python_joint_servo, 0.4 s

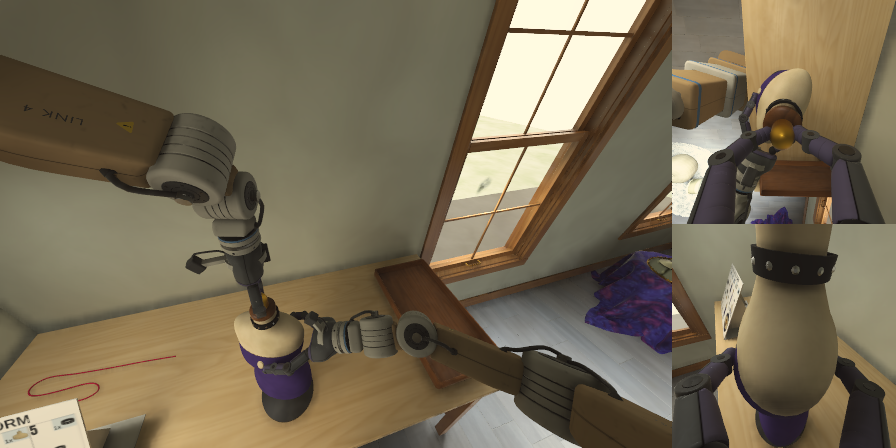R joints 42 13 -71 85 -27 -7 131, 372 128 319, 16 90 -40, 98 -18 0, 98, tips 0 -61 146, 0 53 147. L joints 131 10 -128 105 -52 31 22, 379 149 461, 1 0 -100, 94 34 1, 19, tips 0 16 145, 0 -20 146. Torso joints 717. Base. Camera 104 0 843, 81 0 -58, 0 -100 0
right.servo_j([0.725, 0.228, -1.242, 1.489, -0.469, -0.127, 2.294])
right.gripper.move(0.098)
right.move_thumb(0.000, -0.061, 0.146)
right.move_index(0.000, 0.053, 0.147)
left.servo_j([2.286, 0.172, -2.236, 1.826, -0.899, 0.547, 0.385])
left.gripper.move(0.019)
left.move_thumb(0.000, 0.016, 0.145)
left.move_index(0.000, -0.020, 0.146)
torso.move(0.717)
base.move(0.000, 0.000, 0.000)

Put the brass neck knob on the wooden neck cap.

right.servo_j([0.726, 0.227, -1.243, 1.488, -0.468, -0.128, 2.291])
right.gripper.move(0.083)
right.move_thumb(0.000, -0.044, 0.147)
right.move_index(0.000, 0.027, 0.146)
left.servo_j([2.282, 0.172, -2.231, 1.823, -0.901, 0.551, -0.466])
left.gripper.move(0.005)
left.move_thumb(0.000, 0.002, 0.139)
left.move_index(0.000, 0.002, 0.137)
